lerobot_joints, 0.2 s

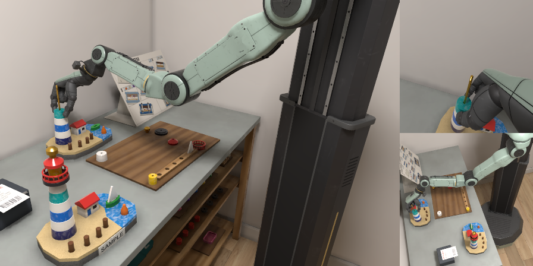R joints 67 43 59 23 -64 3, 487 -660 159, 38 17 -91, 42 -91 1, 25, tips 20 25 149, 20 84 150, 8 54 76, -14 52 68. Torso joints 702. Base. Camera 692 549 634, -51 -74 -43, -84 54 6
{"j1.pos": 67.0, "j2.pos": 42.9, "j3.pos": 59.2, "j4.pos": 22.9, "j5.pos": -64.4, "j6.pos": 3.2, "grip.pos": 22, "thumb_x.pos": 20.3, "thumb_y.pos": 24.9, "thumb_z.pos": 148.8, "index_x.pos": 20.0, "index_y.pos": 84.1, "index_z.pos": 150.1, "middle_x.pos": 8.1, "middle_y.pos": 54.3, "middle_z.pos": 75.5, "ring_x.pos": -13.9, "ring_y.pos": 51.6, "ring_z.pos": 67.6, "t1.pos": 701.8, "forward.pos": 0.0, "left.pos": 0.0, "turn_left.pos": 0.0}

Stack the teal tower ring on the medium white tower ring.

{"j1.pos": 67.2, "j2.pos": 42.9, "j3.pos": 60.0, "j4.pos": 22.9, "j5.pos": -65.2, "j6.pos": 3.3, "grip.pos": 30, "thumb_x.pos": 19.2, "thumb_y.pos": 17.2, "thumb_z.pos": 148.8, "index_x.pos": 19.0, "index_y.pos": 93.2, "index_z.pos": 150.1, "middle_x.pos": 8.1, "middle_y.pos": 52.8, "middle_z.pos": 81.5, "ring_x.pos": -13.9, "ring_y.pos": 50.6, "ring_z.pos": 72.1, "t1.pos": 701.9, "forward.pos": -0.1, "left.pos": 0.0, "turn_left.pos": 0.0}
